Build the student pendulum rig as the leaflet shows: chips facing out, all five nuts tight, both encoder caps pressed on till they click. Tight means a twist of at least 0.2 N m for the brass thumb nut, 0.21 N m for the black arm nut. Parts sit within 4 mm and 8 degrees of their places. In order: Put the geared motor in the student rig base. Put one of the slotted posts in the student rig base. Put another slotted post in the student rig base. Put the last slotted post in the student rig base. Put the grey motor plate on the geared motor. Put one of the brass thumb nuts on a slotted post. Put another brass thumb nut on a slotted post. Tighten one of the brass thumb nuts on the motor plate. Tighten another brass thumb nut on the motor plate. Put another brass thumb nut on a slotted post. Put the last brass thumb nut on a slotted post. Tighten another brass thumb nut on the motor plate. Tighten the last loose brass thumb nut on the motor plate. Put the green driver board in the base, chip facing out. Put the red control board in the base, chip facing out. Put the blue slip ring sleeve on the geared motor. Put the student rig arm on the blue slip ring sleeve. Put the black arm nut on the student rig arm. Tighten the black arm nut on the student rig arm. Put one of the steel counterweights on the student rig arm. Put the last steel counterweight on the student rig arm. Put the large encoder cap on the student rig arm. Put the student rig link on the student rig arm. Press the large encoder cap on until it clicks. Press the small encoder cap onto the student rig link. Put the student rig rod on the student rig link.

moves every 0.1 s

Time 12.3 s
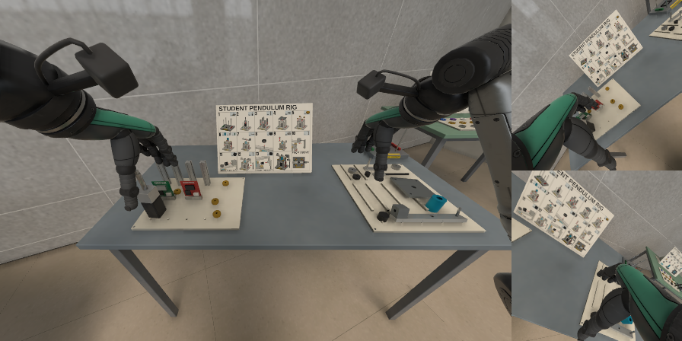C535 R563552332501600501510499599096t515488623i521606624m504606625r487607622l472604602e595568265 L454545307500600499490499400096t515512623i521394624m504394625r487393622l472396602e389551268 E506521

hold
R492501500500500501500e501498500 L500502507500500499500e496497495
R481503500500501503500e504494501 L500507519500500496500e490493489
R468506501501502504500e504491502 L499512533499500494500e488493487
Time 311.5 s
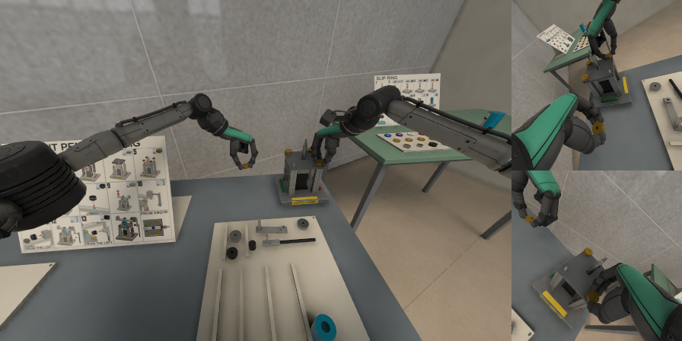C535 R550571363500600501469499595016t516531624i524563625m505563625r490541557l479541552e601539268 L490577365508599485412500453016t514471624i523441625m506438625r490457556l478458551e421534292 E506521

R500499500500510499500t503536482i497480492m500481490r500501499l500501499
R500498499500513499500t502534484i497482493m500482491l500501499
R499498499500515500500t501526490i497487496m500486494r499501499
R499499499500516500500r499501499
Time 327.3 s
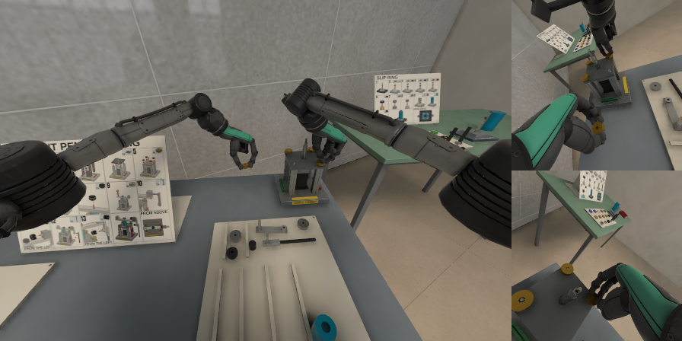C535 R550570364501600501594498535000t502544620i525555623m502559624r490543556l478541551e572533282 L490577365508598485412500453016t514471624i523441625m506438625r490457556l478458551e421534292 E506521

R501502496
Rt517526487i496488495
Rt515517493i497494497m503489495r500499502l500500501
Rt512495502i498507501m503501499r500499503l500499503
Rt510479505i499515502m503511501r500498508l500499505
Rt511476505i500517502m502514502r500499505l500499504
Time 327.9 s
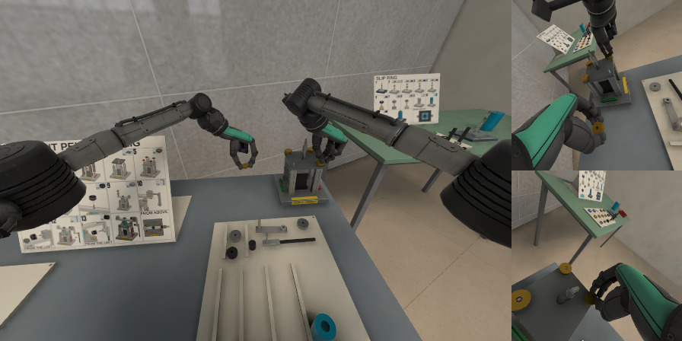C535 R550570363501600501594499535007t508538622i523559623m505562623r490541560l478540554e572533283 L490577366508599485412500453016t514471624i523441625m506438625r490457556l478458551e421534292 E506521

Rt509479503i500517502
Ri500506500m501504500r500500502l500500502
Rt502498500i499500500
Rt499502500i500497500r500500502
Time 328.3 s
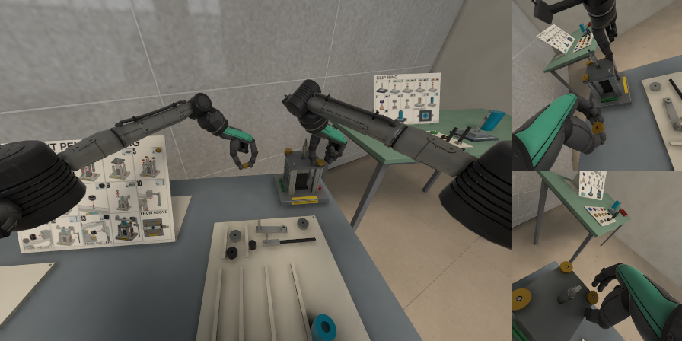C535 R550571363501600500594499534040t516518625i524574625m506572625r490541564l478540557e572534282 L490577365508598485412500453016t514471624i523441625m506438625r490457556l478458551e421534292 E506521

Ri500498500r500500502l501500501
R500500500
hold
Rl500499501
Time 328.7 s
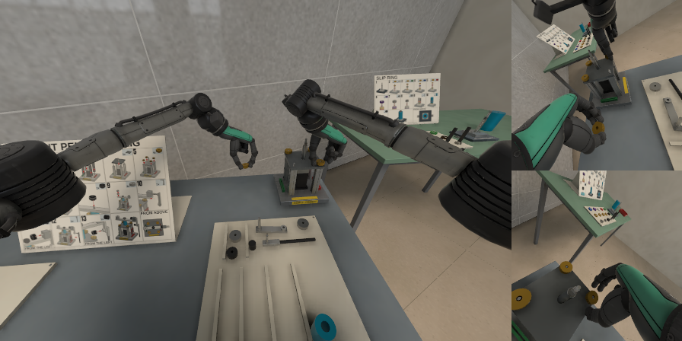C535 R550571363501600500594499534036t515521625i524572625m506572625r490541566l479540558e572534283 L490577365508599485412500453016t514471624i523441625m506438625r490457556l478458551e421534292 E506521

hold
hold
R500487500500499500500
R500477501500497500500t500502499i500499500m500499500
R499479503500492500500t500506499i500498500e503487497
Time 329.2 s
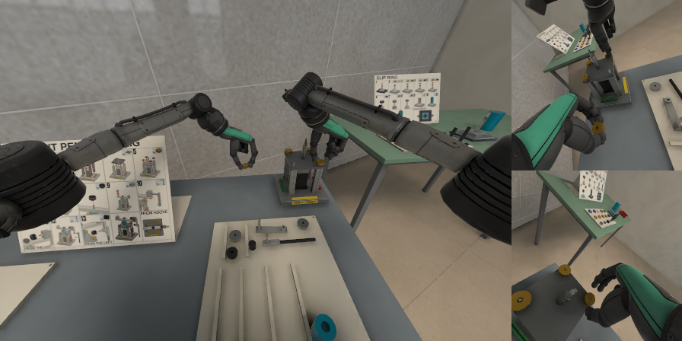C535 R550566363501600500593499536036t515521625i524572625m506572625r490540566l478539559e571532282 L490577365508599485412500453016t514471624i523441625m506438625r490457556l478458551e421534292 E506521

R499489505500486500500t500501500i500499500
R500495507500482500500t500503500i500499500m500499500
R500499508500481500500t500498500i500501500
R500499508500481501500
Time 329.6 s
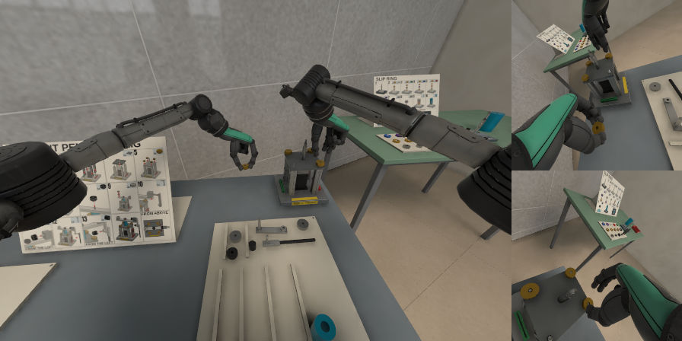C535 R550563367501600500582499557031t515524624i524571625m506571625r490540566l478539559e575530281 L490578366508599485412500453016t514471624i523441625m506438625r490457556l478458551e421534292 E506521

R499499508500481501500
R500499507501482500500
R499499507501482500500
R500499508500481501500i500499500
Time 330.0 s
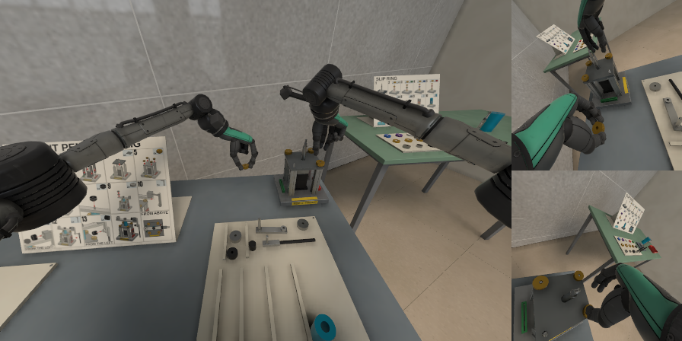C535 R550563370501600500564499577034t515522624i524572625m506571625r490540566l478539559e580531280 L490578366508599485412500453016t514471624i523441625m506438625r490457556l478458551e421534292 E506521

R499499508500481501500
R500500507500482500500e510500495
R499499507501481500500
R499498508501481501500
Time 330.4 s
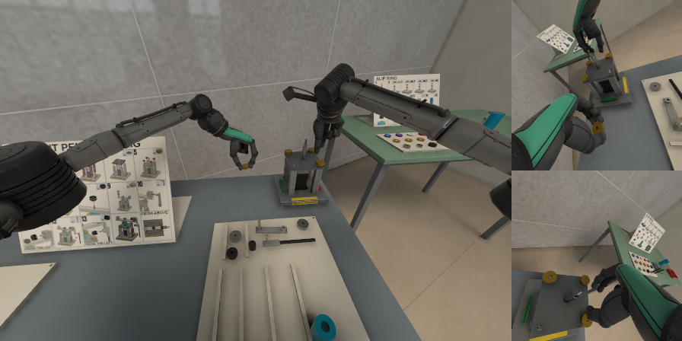C535 R550563373501600500540499592033t515522624i524571625m506571625r490540566l478539559e584531279 L490578366508599485412500453016t514471624i523441625m506438625r490457556l478458551e421534292 E506521

R499499508500482501500
R500499508500482501500
R500499507500481500500
R500499507501481500500
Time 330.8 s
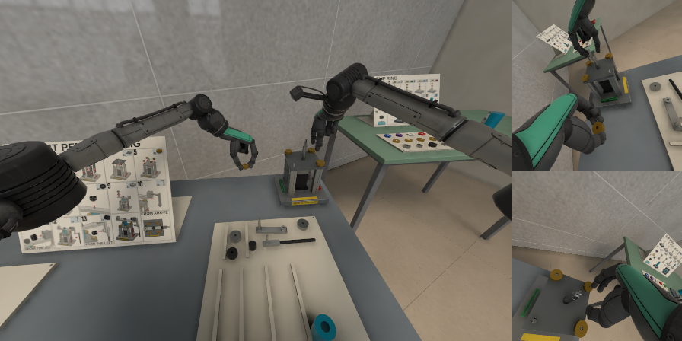C535 R549563377501600500513500599033t515522624i524571625m506571625r490540566l478539559e585533278 L490578366508599485412500453016t514471624i523441625m506438625r490457556l478458551e421534292 E506521

R499499508501481501500
R499499508500482501500
R499499508500482500500
R499499507500481500500
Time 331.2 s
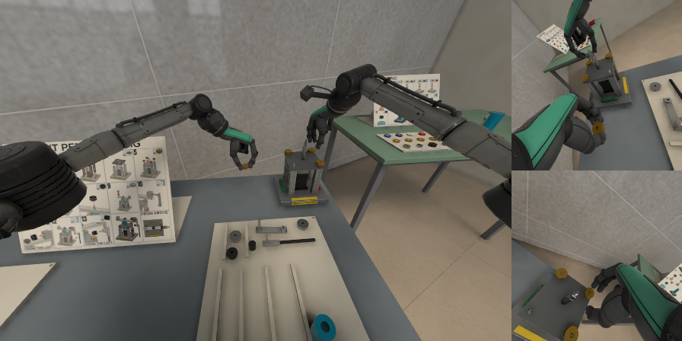C535 R549562380500600500486500599033t515522624i524571625m506571625r490540566l478539559e582534279 L490578366508599485412500453016t514471624i523441625m506438625r490457556l478458551e421534292 E506521

R500499507500481500500
R499499508500482500500
R499500507501483501500
R499506505501487501500
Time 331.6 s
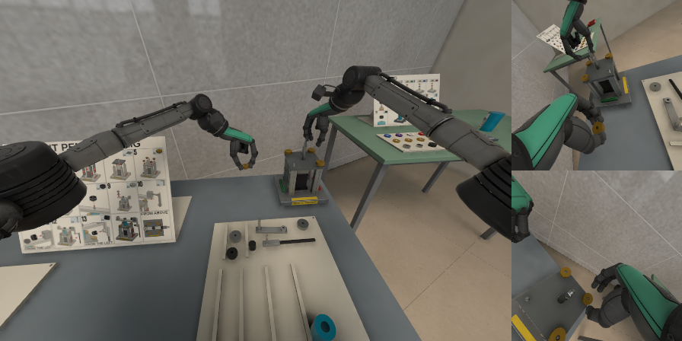C535 R549563383500600500461500592033t515522624i524571625m506571625r490540566l478539559e575533282 L490578366508599485412500453016t514471624i523441625m506438625r490457556l478458551e421534292 E506521

R500511503501491500500
R500509502
hold
R500500500500500500500
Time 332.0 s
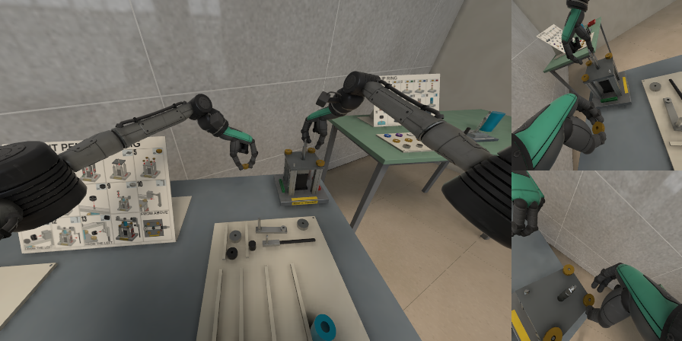C535 R549566384500600501453499588033t515522624i524571625m506571625r490540566l478539559e573534282 L490578366508599485412500453016t514471624i523441625m506438625r490457556l478458551e421534292 E506521

R501499499
hold
hold
R500505500
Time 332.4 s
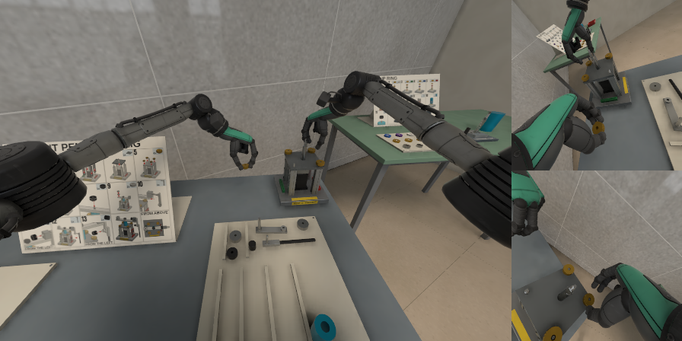C535 R549566384500600501453499588033t515522624i524571625m506571625r490540566l478539559e573534282 L490578366508599485412500453016t514471624i523441625m506438625r490457556l478458551e421534292 E506521

R500510499500500499500
R501513499
R501512499499500499500t500502500i500498500m500498500
R500507500t500504500i500495500m500496500
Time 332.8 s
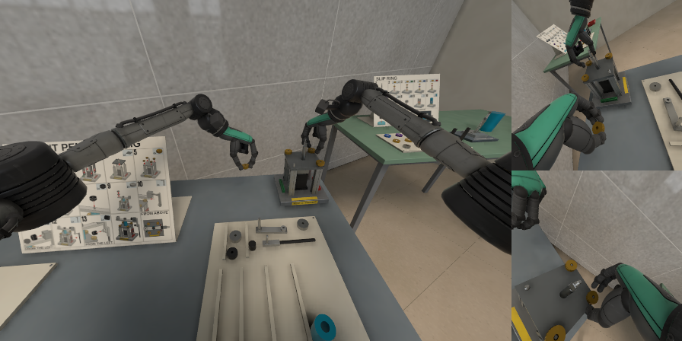C535 R549571384501600500453500588032t515523624i524570625m506570625r490540566l478539559e574536282 L490578366508599485412500453016t514471624i523441625m506438625r490457556l478458551e421534292 E506521

R499502500500499500500
Rt500504500i500495500m500496500
R500499499500501500500t500503500i500495500m500496500
Rt500503500i500495500m500496500
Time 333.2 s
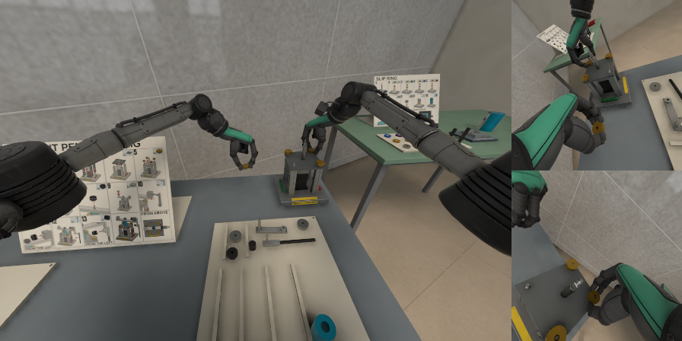C535 R549572384501600500453501588022t515527624i524565626m506565625r490540566l478539559e573537282 L490578366508599485412500453016t514471624i523441625m506438625r490457556l478458551e421534292 E506521

Rt500503500i499500500m500501500
Rt500504500i500501499m500501500
Rt500507498i499494498m500496498
Rt502521493i498485496m499488496r500500497l501500498
Rt504533485i497479493m499482492
R500499500500503500500t504536483i497478492m499482492r500500497l501501497
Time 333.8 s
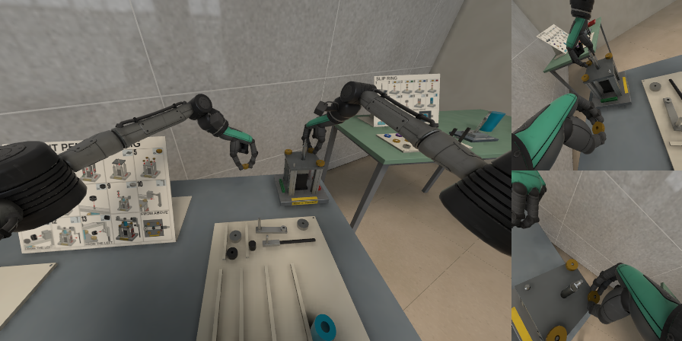C535 R549572384501600500454501589017t515531624i524563625m506563624r490540564l479539558e574537282 L490578366508599485412500453016t514471624i523441625m506438625r490457556l478458551e421534292 E506521

R500500499500509500500t504537482i497478491m499482492r500500497e510499497
R501500499501513500500r500500497l500500498
R502500500501515500500i495483493r500500497l500500498
R503500501500517500500t502534483i495488495m501480490r500500497l500500498
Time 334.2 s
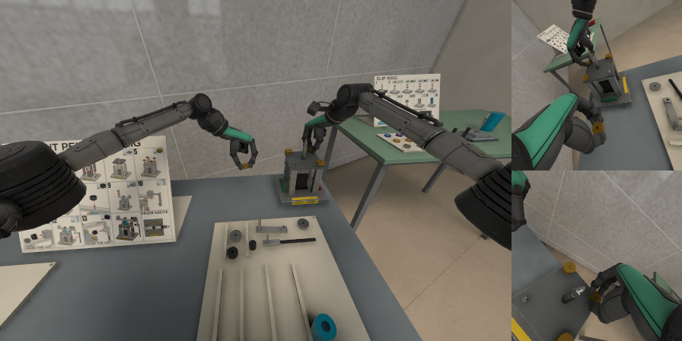C535 R548571384501600501468500595011t517534623i525555624m504564625r490540561l479540555e578537281 L490577366508599485412500453016t514471624i523441625m506438625r490457556l478458551e421534292 E506521

R504500501500518499500
R505500501500519499500m502479490r500501497l500501498
R505500501500519500500
R506500501500516500500
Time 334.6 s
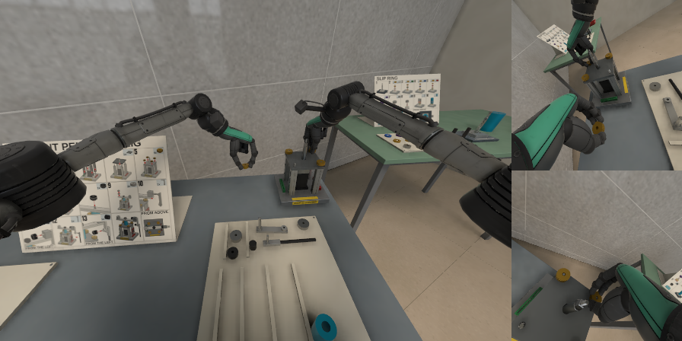C535 R548571384501600501493499600011t515534623i524555624m504564625r490541557l478541552e579536281 L490577366508599485412500453016t514471624i523441625m506438625r490457556l478458551e421534292 E506521

Ri497489495m501478489r499501499l500501499
hold
hold
Rm507478488r500501499l500500499
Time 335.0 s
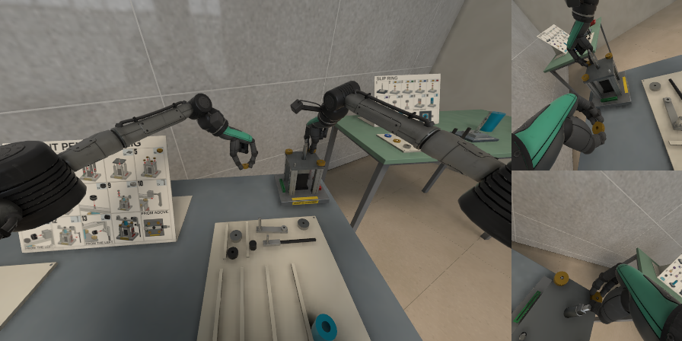C535 R548571384501600501499499600010t514534623i523555624m498563625r490542557l478542552e578536281 L490577365508598485412500453016t514471624i523441625m506438625r490457556l478458551e422534292 E506521

R507500500499504500500
R507500500499508499500
R507500500500511499500
R507500500500513499500t503533483m506477488
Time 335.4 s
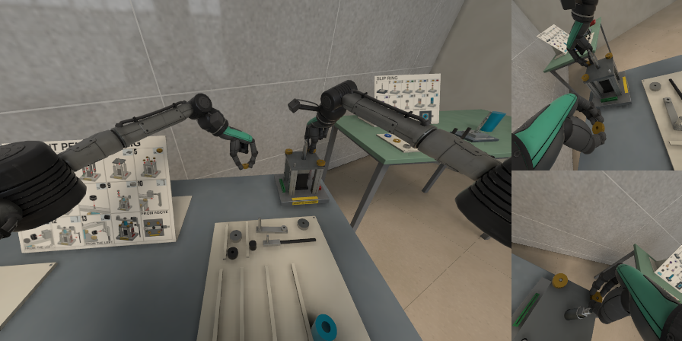C535 R548571384501600500507500600010t514534623i523555624m498563625r490543556l478542551e577535281 L490577365508598485412500453016t514471624i523441625m506438625r490457556l478458551e422534292 E506521

R508500500500513500500
R507500500500514500500
R507500499500515499500m497478489
R507500499499515499500
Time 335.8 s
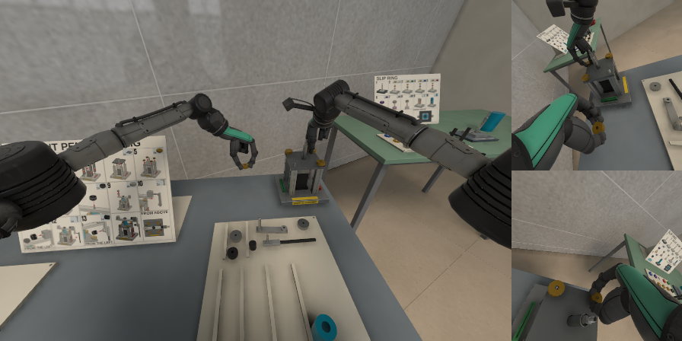C535 R548571384501600501525499597011t512534623i523554623m511566625r490543556l478542551e575535282 L490577365508598485412500453016t514471624i523441625m506438625r490457556l478458551e422534292 E506521

R508500499499511499500t506534484i498491496m494477489
R508499499500506499500
Rt509533484i498493497m495475488
Rt510533484m498474487
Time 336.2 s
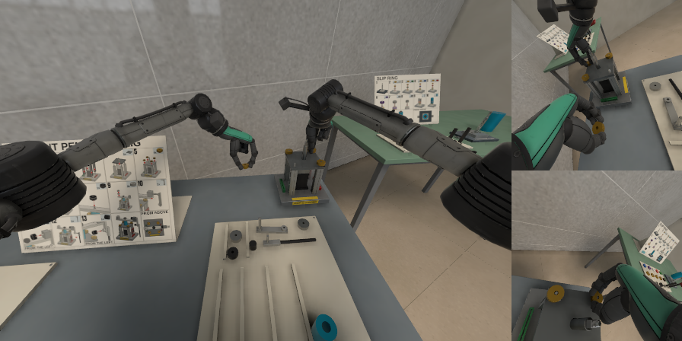C535 R547571384501600501533499594010t510534623i523553623m505567626r490543556l478542551e573534282 L490577365508598485412500453016t514471624i523441625m506438625r490457556l478458551e422534292 E506521

hold
R509500499499502500500t505518494i499497499m499486495
Rt499500500i499500500m495498500
Rt499499500i500501500m496501500
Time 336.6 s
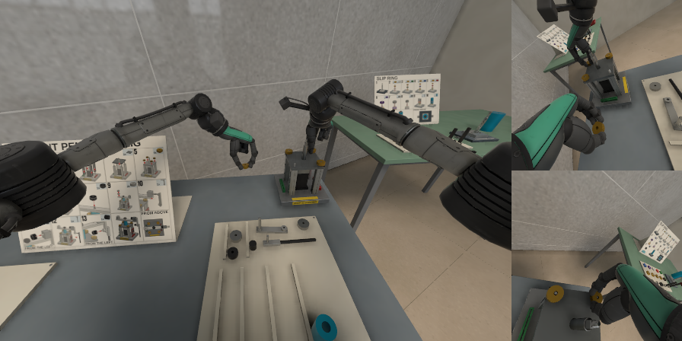C535 R547571384501600500533499594012t510533623i524553623m508567626r490543556l478542551e573534282 L490577365508598485412500453016t514471624i523441625m506438625r490457556l478458551e422534292 E506521

Rt500499500i500502500m499501500
Rt500499500i500502500m499502500
Rt500498500i500503500m499502500
Rt502490500i501514501m499508499r500500503l501499503
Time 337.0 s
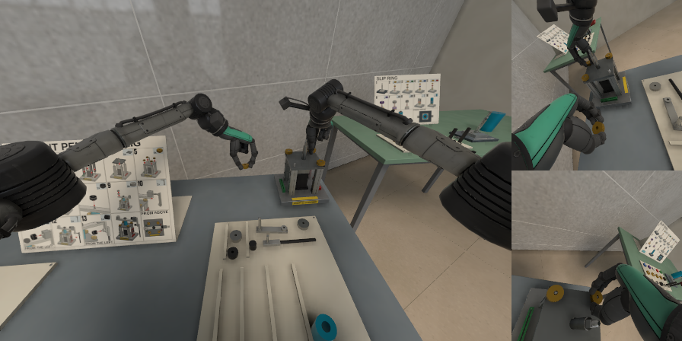C535 R547571384501600500534500594018t510530623i524555623m506571626r490543556l478542551e573534282 L490577365508598485412500453016t514471624i523441625m506438625r490457556l478458551e422534292 E506521

Rt504491501i500519502r500499504l500499503
Rt504493501i499521502m500503499r500498507l501498506
Ri498510501m501498500l500499504
Ri499500500m501496500r500500504l500500503
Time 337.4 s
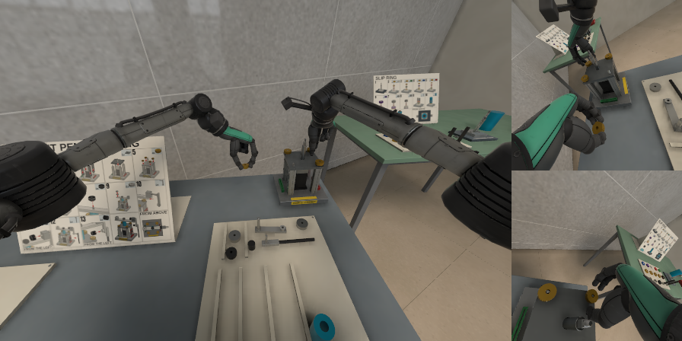C535 R549572384501600500535500594039t514522624i523576625m506575625r490541563l478540557e572534282 L490577365508599485412500453016t514471624i523441625m506438625r490457556l478458551e421534292 E506521

Rt501500500i500496500r500500502l500500502
R499499500500496500500t501501500i501496500m500497500r500500503l501499503
R501499500500488500500t501504500i500501500m500499500l501499502
R501499499500483500500t501511499i500498500m500496499r500500499l501500499e513500496
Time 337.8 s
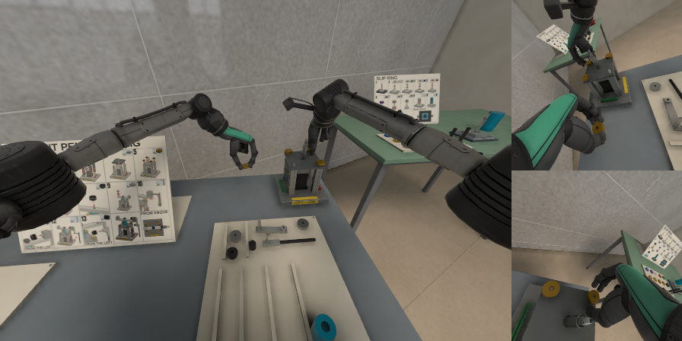C535 R549571384501600500524500597033t515524624i524573625m506572625r490541566l479539559e574534282 L490577365508599485412500453016t514471624i523441625m506438625r490457556l478458551e421534292 E506521

R501499499500481500500t500501500i500499500m500499500r500499500l501500500
R500499499500481501500t500496500i500498500l500500501
R501500500500481501500t500494501r500500501l500500501
R500500500500481500500m500501500
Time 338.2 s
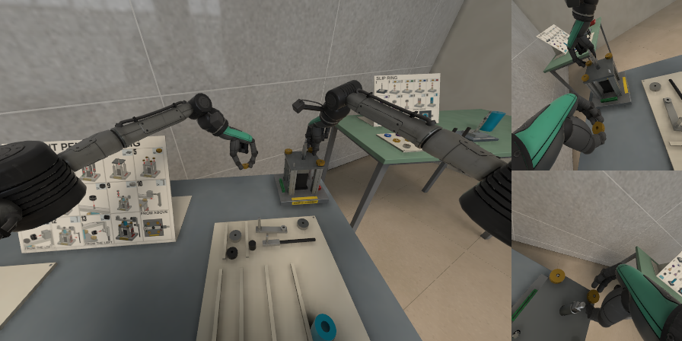C535 R549571384501600500496500600033t515523624i524571625m506570625r490540566l479539560e578535281 L490577365508599485412500453016t514471624i523441625m506438625r490457556l478458551e421534292 E506521

R500499500500481500500
R500499500500481501500
R500499500500481501500
R500500499500481500500
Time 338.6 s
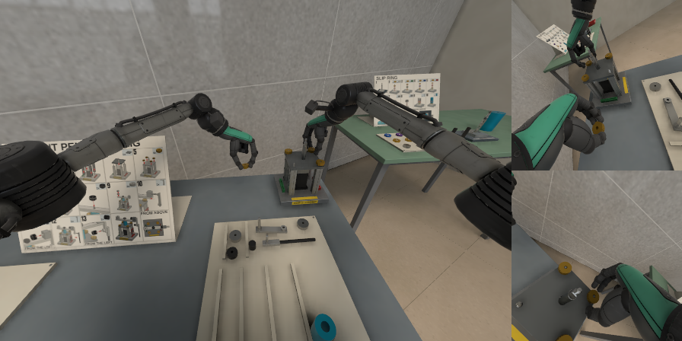C535 R549571384501600500469500595034t515522625i524571625m507571625r490540566l479539560e577536281 L490577365508599485412500453016t514471624i523441625m506438625r490457556l478458551e421534292 E506521

R499499499500481500500
R500499500500485500500t500506500i500496500m500495500
R500499500500492500500
Rt500506500i500496500m500495500
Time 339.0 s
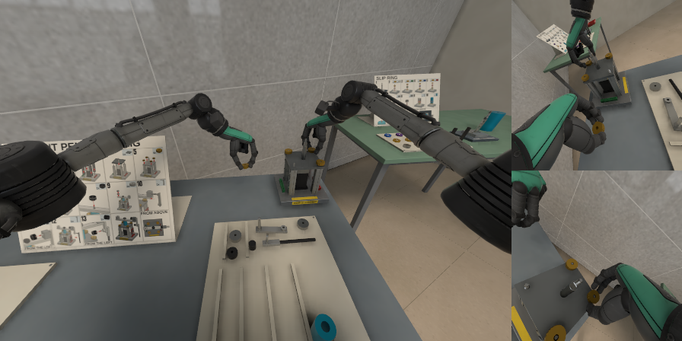C535 R549571384501600500453501588025t515527625i524568625m506567625r490540566l479539560e574536282 L490577365508599485412500453016t514471624i523441625m506438625r490457556l478458551e421534292 E506521

Rt500505500i500496500m500495500
R500499500500501500500t500505500i500496500m500495500
Rt500505500i500496500m500501500
Rt500508497i499497499m500496498
Rt502524491i498491497m499489495r500500497l500500498
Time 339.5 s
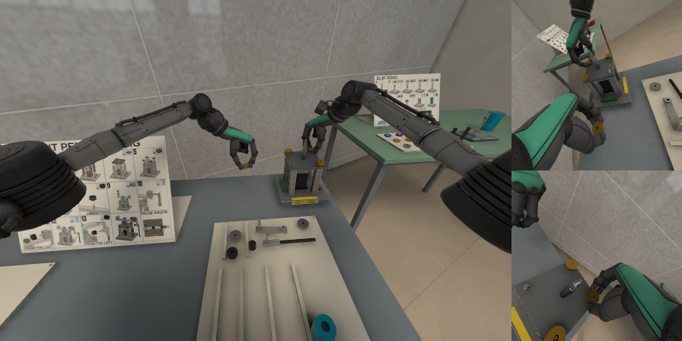C535 R549571384501600500453501588019t515530625i524565626m507565625r490540566l479539560e573536282 L490577365508599485412500453016t514471624i523441625m506438625r490457556l478458551e421534292 E506521

Rt503529488i498487496m499485494l501500497
R500499499500504500500t503527489i498487496r500500497
R500499500500512500500t503530487i498486495m500486494r500500497l501501497
R500499500500516500500t503526489i498488496m500488495r500500497
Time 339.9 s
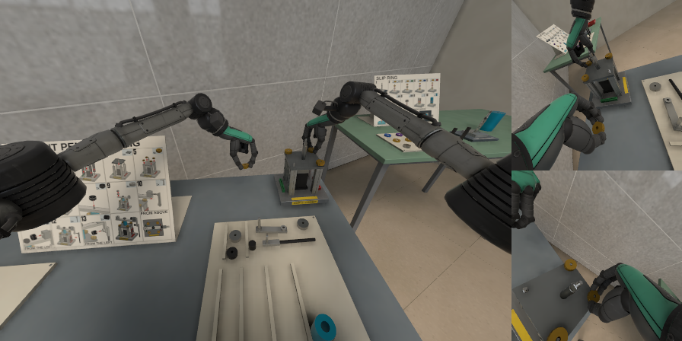C535 R549571384501600500460501592016t514532624i524564625m506563625r490540562l479539556e575536282 L490577365508599485412500453016t514471624i523441625m506438625r490457556l478458551e421534292 E506521

R501499500501515500500t504528487i498487495m499487494r500500497l500500498e509498497
R501500500501513500500t506532485i498486495m499484493r500500497l500500498
R501499500500512500500t508535483i497484494m499483492l500500498
R501499500500509500500t509537482i497483494m499483492r500501498l500501498
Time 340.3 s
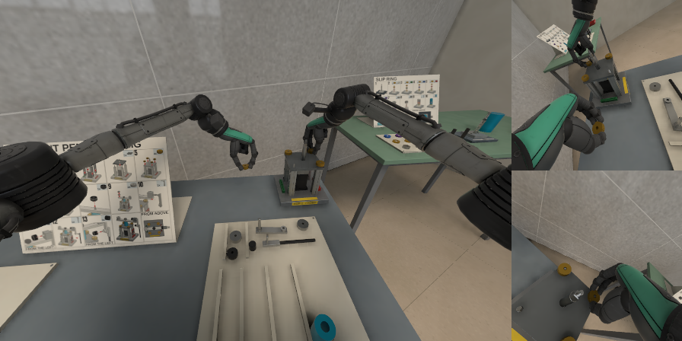C535 R549572384501600500479500598015t511533623i524563625m506563625r490540559l479540553e578537281 L490578366508599485412500453016t514471624i523441625m506438625r490457556l478458551e421535292 E506521

R501499500500505499500t510536482i497483493r500501498l500501498
hold
hold
Rt511536482i496483493r499501499l500501499
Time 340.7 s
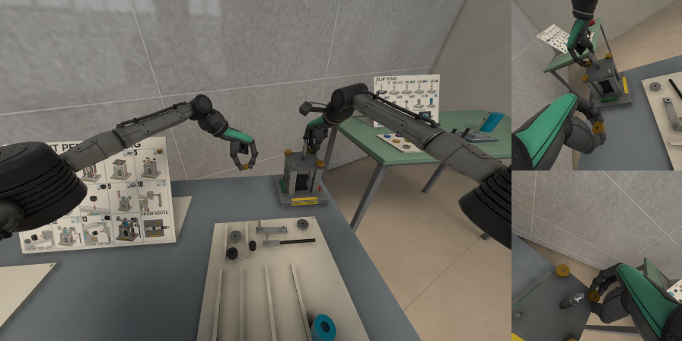C535 R549572384501600500483500599014t511533623i525563624m504562624r490541557l478541551e579536281 L490578366508599485412500453016t514471624i523441625m506438625r490457556l478458551e421534292 E506521

R501499500500504500500
R501499500500510500500
R500499500500515500500t512536482i495482493r500502499
R500499500500518500500
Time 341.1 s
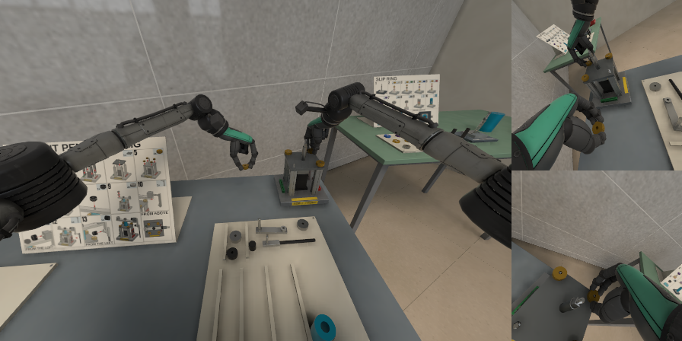C535 R549572384501600500495500600014t511534623i525563624m505562624r490542556l478542551e578536281 L490578366508599485412500453016t514471624i523441625m506438625r490457556l478458551e421534292 E506521

R500499500500515500500
R498499500500508500500t513536482m501487494
hold
Rt514536481i497480492m501488494
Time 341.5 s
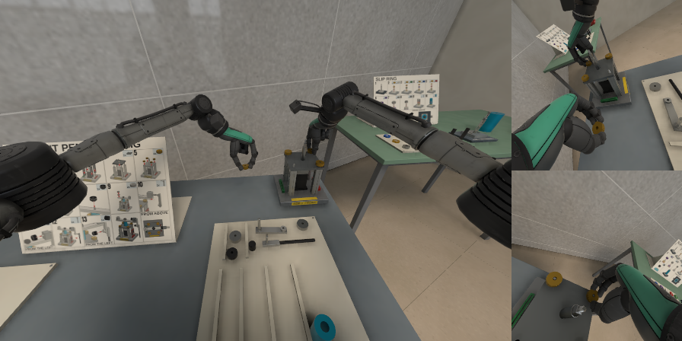C535 R550572384501600500509500600012t511534623i524564625m505559624r490543555l478542551e577536281 L490578366508599485412500453016t514471624i523441625m506438625r490457556l478458551e421534292 E506521

R498499500
R498499500500504500500
R497499500500510500500
R497499500500515500500t515535482i496479492
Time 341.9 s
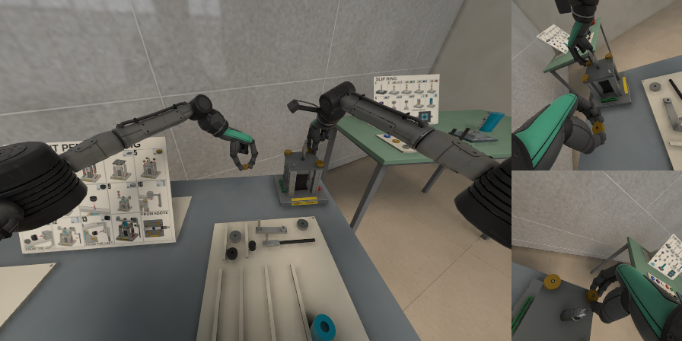C535 R550572384501600500518499598012t510535623i525564625m506560624r490543555l478542551e577535281 L490578366508599485412500453016t514471624i523441625m506438625r490457556l478458551e421534292 E506521

R497499501500518500500
R497499501500515500500
R497499500500508499500t518536481i495479491
hold
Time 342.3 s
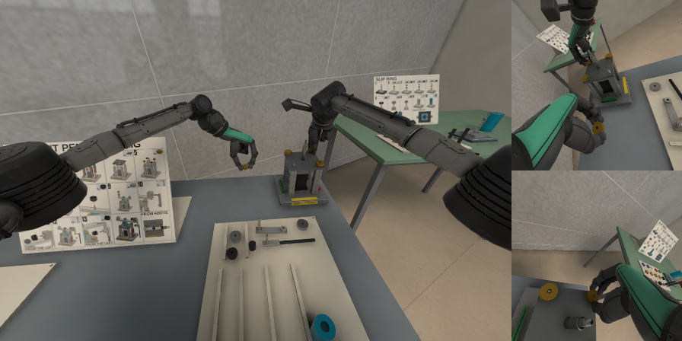C535 R549572384501600501534499594011t508535623i525563625m506560624r490543555l478542551e573535282 L490578366508599485412500453016t514471624i523441625m506438625r490457556l478458551e421534292 E506521

Rt520536481
hold
Rt512519493i497489496m500493497
Rt499500500i500499500m500499500
Rt500499500i500501500m500501500
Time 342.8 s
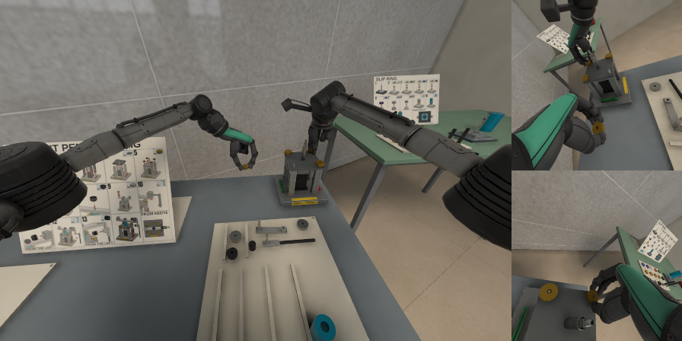C535 R549572384501600501534499594013t508534623i525563625m506560624r490543555l478542551e573535282 L490578366508599485412500453016t514471624i523441625m506438625r490457556l478458551e421534292 E506521

Rt501499500i500502500m500501500
Rt502499500i500502500m500502500
Rt502498500i500503500m500503500
Rt504490500i499509500m500510500r500498504l500499503
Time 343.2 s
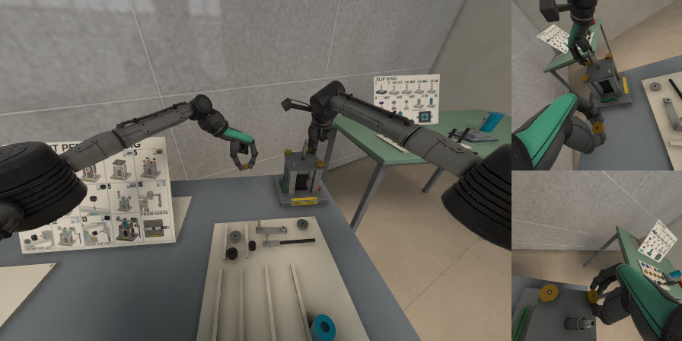C535 R549572384501600500535499594019t507531623i526566625m506563624r490543555l478542551e573534282 L490578366508599485412500453016t514471624i523441625m506438625r490457556l478458551e421534292 E506521

Rt507488500m500512500r500499503
Rt507491501i499504501r500498506l501498506
Rt504497501i499499500m500502501l500499504
R500500500500496500500t502502501i499500500m500501501r500499507l501499505
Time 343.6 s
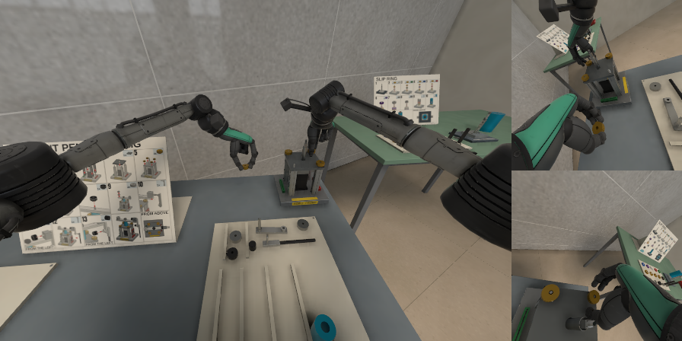C535 R549572384501600500534499594039t515520624i524573625m506574625r490541562l478540556e573534282 L490578366508599485412500453016t514471624i523441625m506438625r490457556l478458551e421534292 E506521

R500499500500489500500t501510499i499497499m500497500r500500503e508498498
R500499499499483501500t500502500i500499500m500498500r500500503
R500499499500481501500t500504499i500498500m500497499r500500501
R500499499500482500500t500511498i499494500m500494499r500500498l500500498
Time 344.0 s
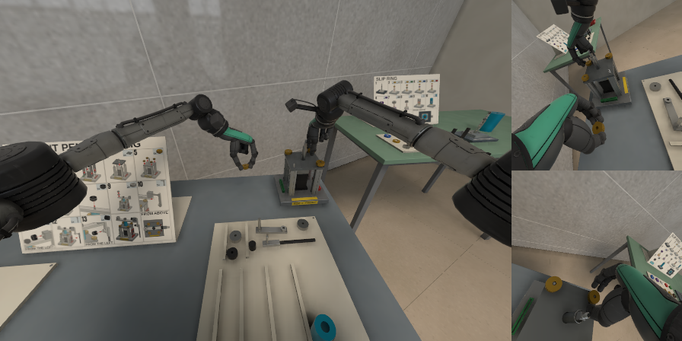C535 R549572384501600500514500599031t515525624i524571625m506572625r490541566l479539559e576535281 L490578366508599485412500453016t514471624i523441625m506438625r490457556l478458551e421534292 E506521

R500500500500484500500t500497500i500500501m500499500r500500501l500500501
R500500500500485501500t499494501i500502500m500501501r500500501l500500501
R500499500500486501500t499492501
R500499499500486500500t500497501
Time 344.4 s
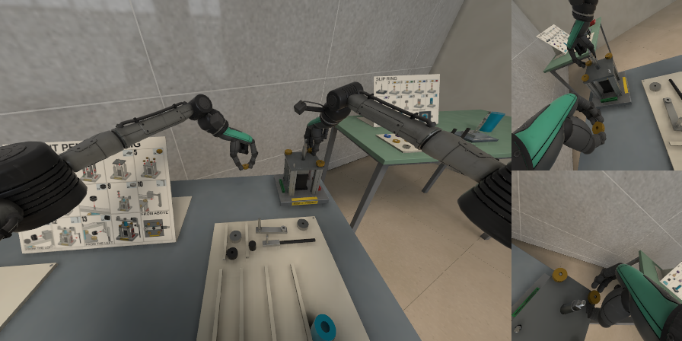C535 R549572384501600500491500600033t515523624i523571625m506571625r490541566l479539560e578536281 L490578366508599485412500453016t514471624i523441625m506438625r490457556l478458551e421534292 E506521

R500499499500486500500
R500499499500485500500
R500499499500483500500
R500500500500481501500
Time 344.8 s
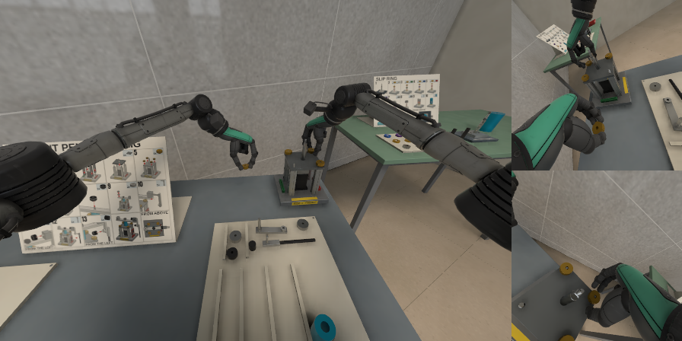C535 R549572384502600500469500595034t515522625i523571625m506571625r490541566l479539560e577537281 L490578366508599485412500453016t514471624i523441625m506438625r490457556l478458551e421534292 E506521

R500499500500481501500
R500499500500486500500
R499499499500495500500
R500500499500501500500
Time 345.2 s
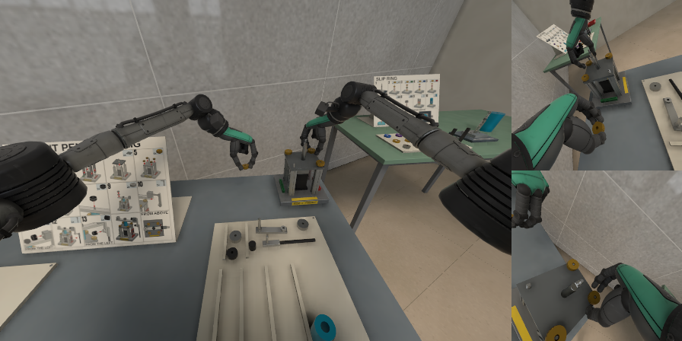C535 R549572384501600500452500588034t515522625i523571625m506571625r490541566l479539560e573536282 L490578366508599485412500453016t514471624i523441625m506438625r490457556l478458551e421534292 E506521

hold
hold
hold
Rt500504500i500498500m500497500
Rt500506500i500496500m500495500
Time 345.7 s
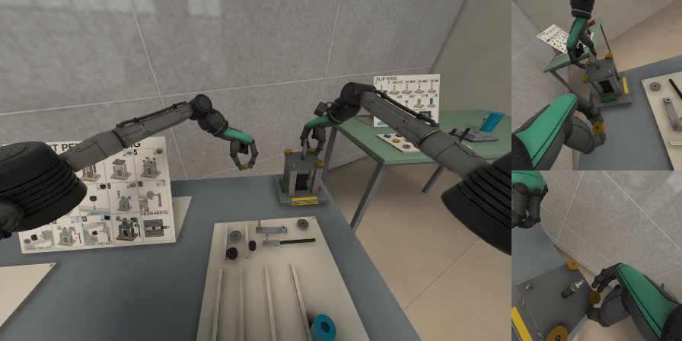C535 R549572384501600500453500588032t515523625i523571625m506570625r490541566l479539560e574536282 L490578366508599485412500453016t514471624i523441625m506438625r490457556l478458551e421534292 E506521

Rt500506500m500495500
Rt500505500i500496500m500495500
R500500500500501500500t500505500i500496500m500499500
Rt500504500i500496501
